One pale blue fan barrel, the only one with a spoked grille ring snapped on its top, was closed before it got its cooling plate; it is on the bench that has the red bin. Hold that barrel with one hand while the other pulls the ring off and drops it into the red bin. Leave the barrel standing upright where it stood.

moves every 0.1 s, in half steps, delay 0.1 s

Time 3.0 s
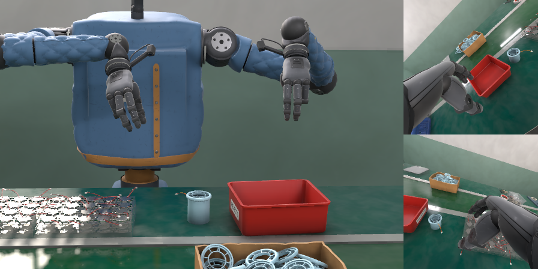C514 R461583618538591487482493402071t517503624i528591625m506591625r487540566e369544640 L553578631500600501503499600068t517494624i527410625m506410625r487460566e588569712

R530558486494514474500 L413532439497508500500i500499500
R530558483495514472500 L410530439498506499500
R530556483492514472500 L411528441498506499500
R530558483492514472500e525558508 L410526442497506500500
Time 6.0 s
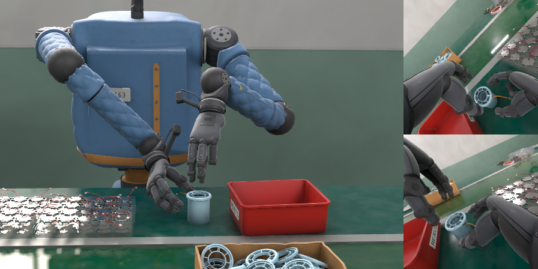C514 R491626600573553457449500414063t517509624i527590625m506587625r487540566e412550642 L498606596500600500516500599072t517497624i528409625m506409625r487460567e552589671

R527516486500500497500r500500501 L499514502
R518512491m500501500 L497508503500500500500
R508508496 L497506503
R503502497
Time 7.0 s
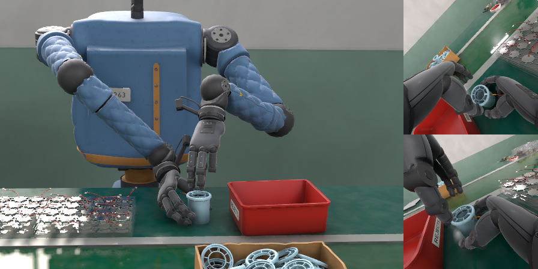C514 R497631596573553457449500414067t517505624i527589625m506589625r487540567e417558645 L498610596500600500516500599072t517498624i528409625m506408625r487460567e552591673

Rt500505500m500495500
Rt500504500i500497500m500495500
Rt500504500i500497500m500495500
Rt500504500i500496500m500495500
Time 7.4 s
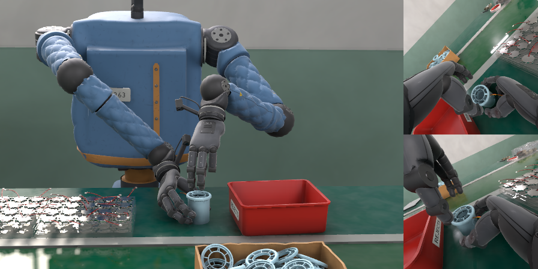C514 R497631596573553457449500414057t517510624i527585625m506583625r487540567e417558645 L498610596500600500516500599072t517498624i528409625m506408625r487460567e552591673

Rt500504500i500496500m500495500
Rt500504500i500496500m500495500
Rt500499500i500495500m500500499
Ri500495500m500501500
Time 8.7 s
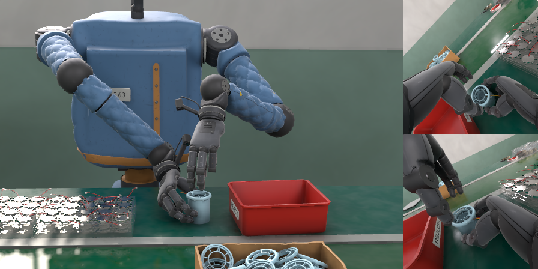C514 R497631596573553457449500414045t516516624i526576625m506577624r487540562e417558645 L498610596500600500516500599072t517498624i528409625m506408625r487460567e552591673

hold
Rr500501497
hold
hold
R499500502r500501499 L497514503t500499500i500502500m500501500
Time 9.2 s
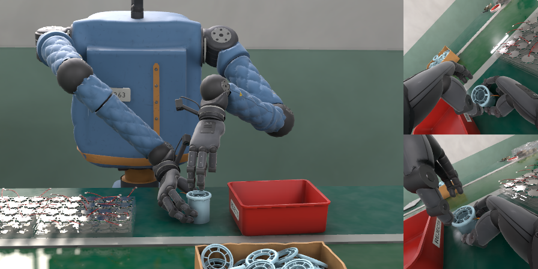C514 R497631596573553457449500414045t516516624i526576625m506577624r487541558e417558645 L498610596500600500516500599072t517498624i528409625m506408625r487460567e552591673

R499502502 L499530504t500495500i500504500m500503500r500500499
R497504503 L499542504t500499500i500501500m500501500r500500499
R497506503 L500544503t500501500i500499500r500500501
R499508502 L499534502r500500501
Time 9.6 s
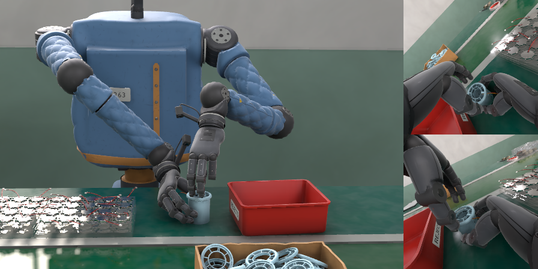C514 R497631596574552457449500414044t517516624i526576625m506577624r487542557e417558645 L498616596500600500516500599068t517495624i527412625m506410625r487460566e552593675

R499510502 L499520502
R497510503 L497508500500500500500
hold
hold
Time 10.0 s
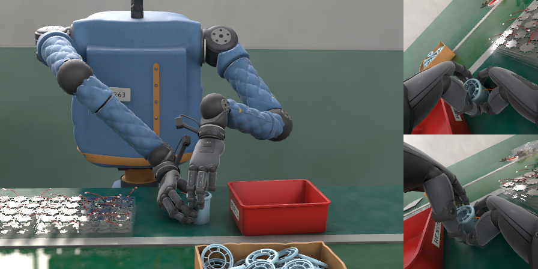C514 R497631596574552457449500414044t517516624i526576625m506577624r487542557e417558645 L498622596500600500516500599070t517497624i528410625m506410625r487460567e552595677

R499510502502500501500 L499496502t500499500i500502500m500502500
Lt500497500r500500499
Lt500488500i499507500m500507499r500500498
Lt500501500i500501500m500501500r500500499
Lt500492500i500506500m500506500r500500499
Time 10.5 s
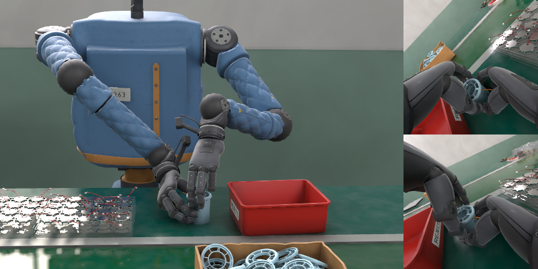C514 R497631596574552457450500414044t518516624i526576625m506577624r487542557e417558645 L498622596500600500516500599060t517491624i527415625m506414624r487460566e552595677

Lt500500499i500502500m500502500r500500501
Lt500494499i499508500m500508500
Lt500491500i499510500m500511500
Lt501489499i500506499m500505499r500500499
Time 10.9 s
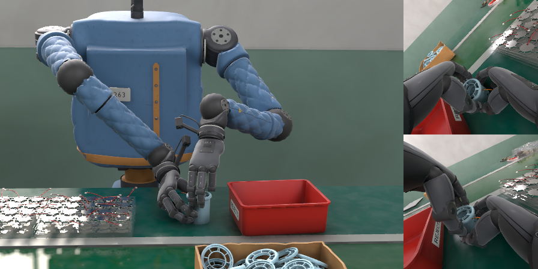C514 R497631596574552457450500414044t518516624i526576625m506577624r487542557e417558645 L498622596500600500516500599052t517488623i527419625m506420624r487460566e552595677

Lt502474495i499512498m500509497r500500497
Lt504460488i499519496m500516494
Lt504461488i498520496m500517495r500500497
Lt505459487i498524495m500521494r500500497
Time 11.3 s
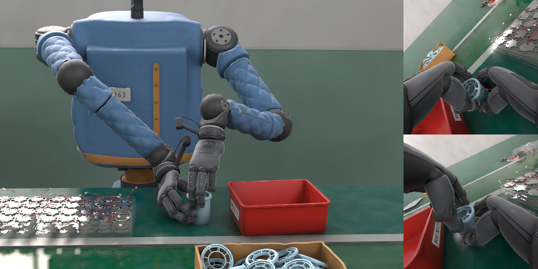C514 R497631596574552457450500414044t518516624i526576625m506576624r487542557e417558645 L498622596500600500516500599045t516483623i527420624m506422624r487460564e552596677

Lt505461487r500500497
Lr500500497
hold
Lr500499497
hold
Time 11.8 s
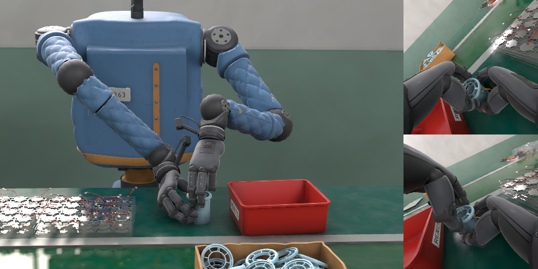C514 R497631596574552457449500414044t519516624i526576625m506576624r487542557e417558645 L498622596500600499516500599044t515482623i527421624m506422624r487460560e552596677

hold
Rt501543485m500480494r500501500 Lt507461487r500499499
hold
hold
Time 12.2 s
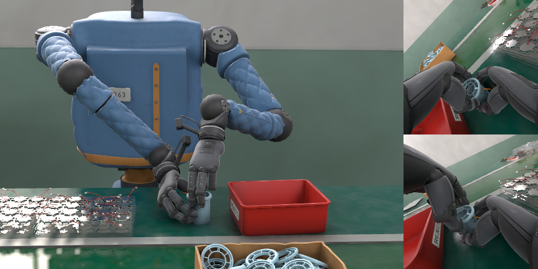C514 R497631596574552457449500414044t518516624i526576625m506576624r486543557e417558645 L498622596500600499516501599044t516482623i527421624m506422624r487458557e552596677

hold
hold
L497492500
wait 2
L496486499497500500500t506462487r500499499
L495480496490500502500
L497474495481500504500
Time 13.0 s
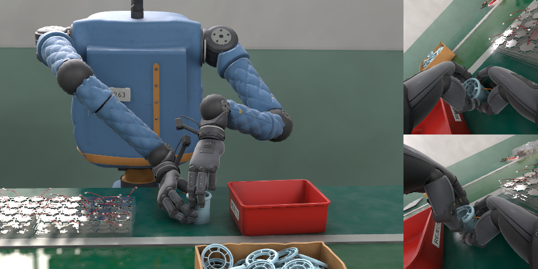C514 R497631596574552457449500414044t518516624i526576625m506577624r486543557e417558645 L498622596500600499517501599044t516482623i527421624m506422624r486458557e552596677

R499510507 L497468495475498505500
Rt503542485 L497466495472498505500t505461488i498522496m500518495
L498464496469500505500
L498462499469500505500t504462488i499518496m500515495
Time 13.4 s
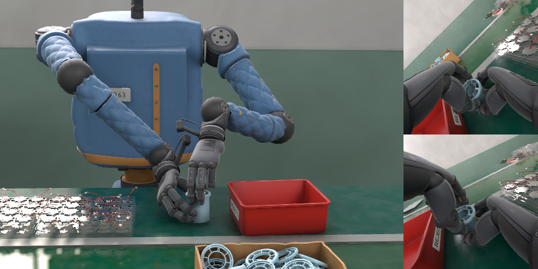C514 R496630595573552456449499414044t518517623i526577625m506577624r486543557e417558645 L498620595497599484516516597043t516484623i526424624m506425624r486457556e554598682

L499472504475500505500t505471492i499510498m500504499
Rt501540487i498474494m500477493 L501484508485500503500t504486497i499509499m500495502
L502482513490498499500t503495501i499508500m500495502
L502486510t502497501i499508500
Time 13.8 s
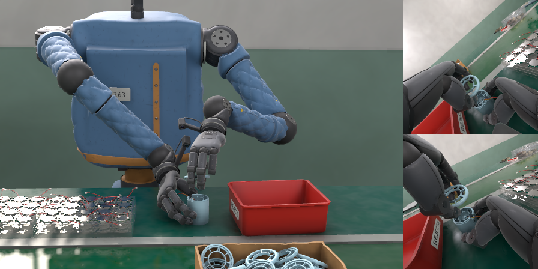C514 R496631595573552456449499414044t518518623i526578625m506579624r486543557e417559645 L497613594494594466516535592029t516474621i526423624m506434622r486457556e557600687

L500496506500500500500t501497501i499508500m500496501
Li499507500
L499500502500500500500t501490498i499511498m500501500
Lt501488498i499513499m500504500
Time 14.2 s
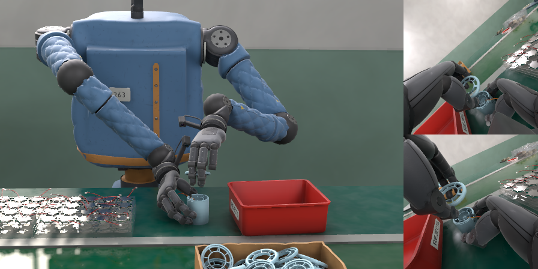C514 R496631595573552456449499414044t518517623i526578625m506578624r486543557e417559645 L498611595494593464515537592036t516479623i526423625m506429623r486457556e557600688

Rt504541486i498475494 L502496501t502488498
R501508508 L514488502503500500500t502487498i499512499
L531476500508500499500t502489498i499510498
R501506508 L558468499515500497500t502492499i499509499m500499500
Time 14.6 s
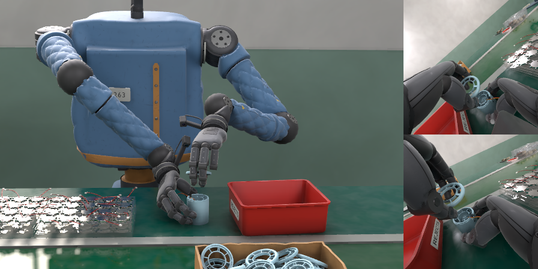C514 R496631595573552456449499414044t518517623i526578625m506578624r486543557e417558645 L499611595494593464515536592033t516478623i526424625m506433623r486457556e558600688

R501504508 L582464499519500496500t502494499i499508499m500498500
L594472501522500495500e549442497
R501502508 L597486501524500497500
L595502499524500497500t501490499i499511499m500501500
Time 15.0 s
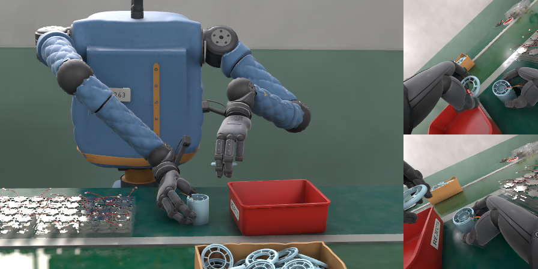C514 R496631595573552456449499414044t518517623i526578625m506578624r486543557e417558645 L516605595497597478516523596034t516479623i526424625m506432623r486457556e567589687

R501500508 L592520499524500497500t501488498i499511498
L582542499522500495500t501487498m500502499
L567562499519500496500t501491499i499507499m500501500
L544570501t501497500i500502500m500499500
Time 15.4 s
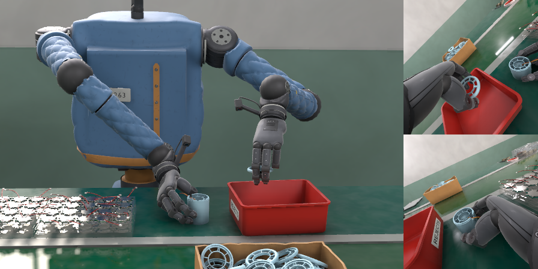C514 R496631596573553457449500414044t518517623i526578625m506578624r486543557e417558645 L536610595499600495516505599033t516478623i526426624m506433623r486457556e573583689

L524568502503500500500t501501500i500499500
L510550503t501502500i500499500m500497500
L500530503t500502500i500499500m500497500
Lt500502500i500498500m500497500
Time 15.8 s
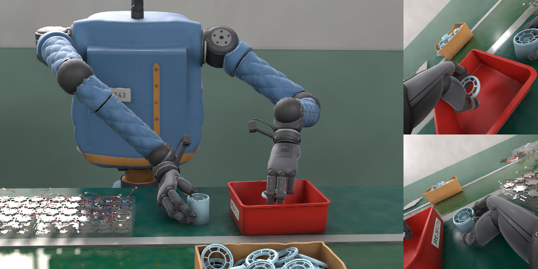C514 R496631596573553457449500414044t518517623i526578625m506578624r486543557e417558645 L543624595499600501516499599037t516481623i526423624m506431623r486457556e573586692

L499500502t500506500i500495500m500492500r500501502
L499496502t501513500i501489500m500485501r500501505
Rt506541486 Lt501515500i501487500m500482501r500501505
Lt500510500i501492500r500501505
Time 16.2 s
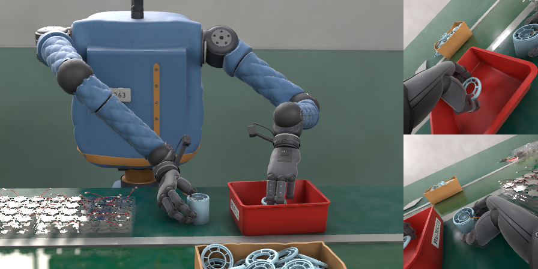C514 R496631596573553457449500414044t518517623i526578625m506578624r486543557e417558645 L543626595500600500516500599052t516488623i527417624m506422623r487458558e573586692

Lr500501505
Lr500501505
hold
hold
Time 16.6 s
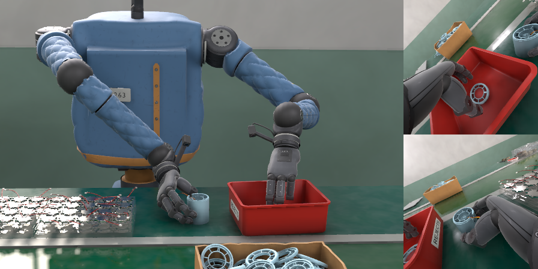C514 R496631596573553457449500414044t519517623i526578625m506578624r486543557e417558645 L543626595500600500516500599071t516497623i528409625m506410624r487459565e573586692

hold
L499498502
L499500502
hold
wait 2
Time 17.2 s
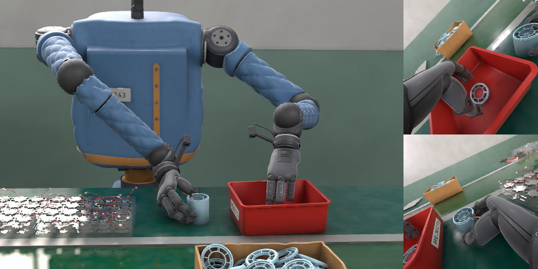C514 R496631596573553457449500414044t519517623i526578625m506578624r486543557e417558645 L543626595500600500516500599072t516497623i528409625m506409624r487460566e573586692

Rt502522495i499487498m500488497 L499486502
Rt500499500i500499500m500499500 L499470502
Ri500501500m500501500 L499446502
Rt500499500i500502500m500502500 L497428503
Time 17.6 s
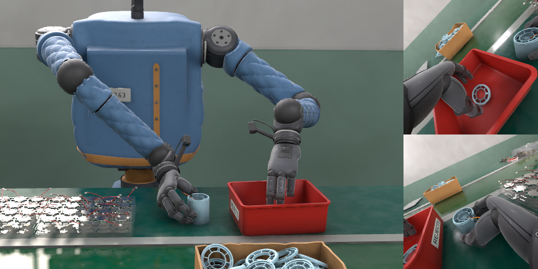C514 R496631596573553457449500414048t519515624i526578625m506579624r486543557e417558645 L543622595500600500516500599072t516497623i528409625m506409624r487460566e573586692

Rt500499500i500502500m500502500 L496418502
Rt500499500i500503500m500502500 L496418502
R499496502t500491500i501508500m500508500r500499504 L499418502
R496492502t499488500i501512500m500516500r500499505 L499420502
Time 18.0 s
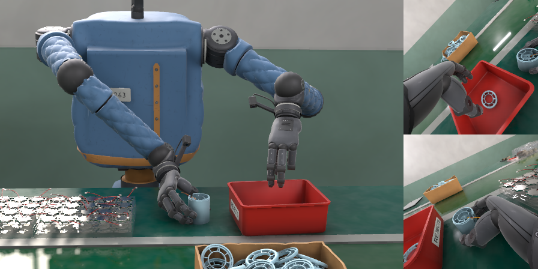C514 R497631596573553457449500414052t519513624i527582625m506581624r486543557e417558645 L543605595500600500516500599072t516497623i528409625m506409624r487460566e575580689

R490486505t499491500i501508500m500517500r500499505 L497428503
R482480509t499497500i500502500m500506500r500499505 L496438502
R469470518t499500500m500497500r500499504 L497454500
R455458525m500494500r500499504 L499470502
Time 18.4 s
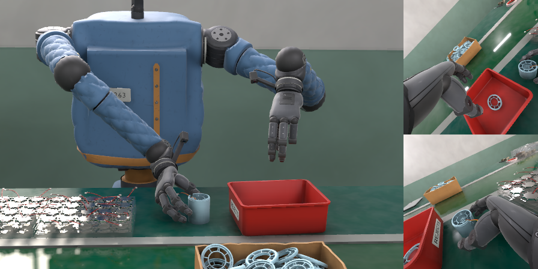C514 R494628598573553457449500414074t518503624i528591625m506596624r487541564e415556644 L543591595500600500516500599072t516497623i528409625m506409624r487460566e575575685

R444446532r500499502 L497486503
R439438535m500498500 L497494503
R440432533
R447430531
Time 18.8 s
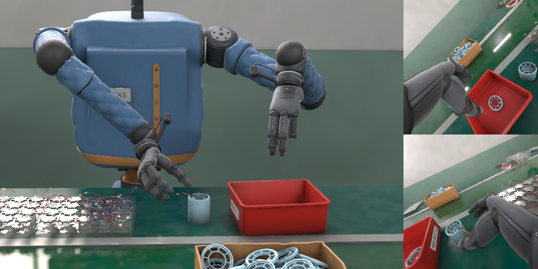C514 R482617605573553457449500414071t517503624i528590625m506591624r487540567e405545640 L543589595500600500516500599072t516497623i528409625m506409624r487460566e575573684

R461446525e450470494
R474466515e460496495
R488484505e477504496
hold
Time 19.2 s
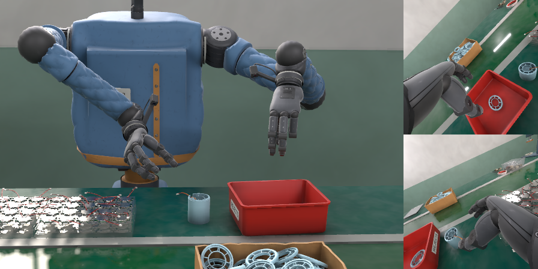C514 R475607609573553457449500414071t517503624i528590625m506591625r487540567e395537639 L543589595500600501516500599072t516497623i528409625m506409624r487460566e575573684

R499496502
hold
hold
hold
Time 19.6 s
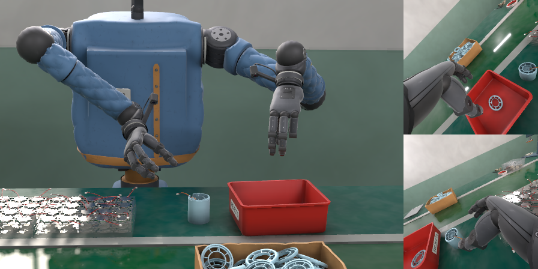C514 R475607609573553457449500414071t517503624i528590625m506591625r487540567e394538639 L543589595500600500516500599072t516497623i528409625m506409624r487460566e575574684

hold
hold
hold
hold
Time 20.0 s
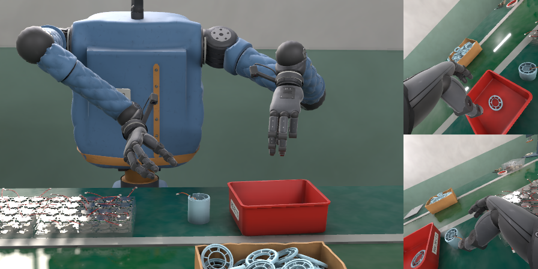C514 R475607609573553457449500414071t517503624i528590625m506591625r487540567e394538639 L543589595500600500516500599072t516497623i528409625m506409624r487460566e575574684

done
